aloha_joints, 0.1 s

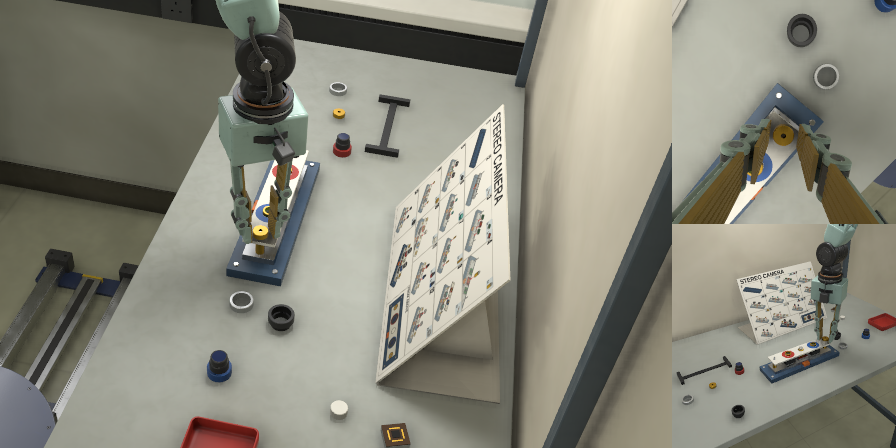R joints -17 40 122 0 18 75, 639 191 894, 0 0 -100, -85 -52 0, 36. Torso joints 165. Base. Camera 889 -829 1851, -9 74 -67, 98 19 8
[-0.302, 0.691, 2.131, 0.009, 0.320, 1.314, 0.21, 0.165, 0.000, 0.000, 0.000]

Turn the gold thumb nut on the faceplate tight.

[-0.302, 0.691, 2.131, 0.006, 0.322, 0.944, 0.21, 0.165, 0.000, 0.000, 0.000]
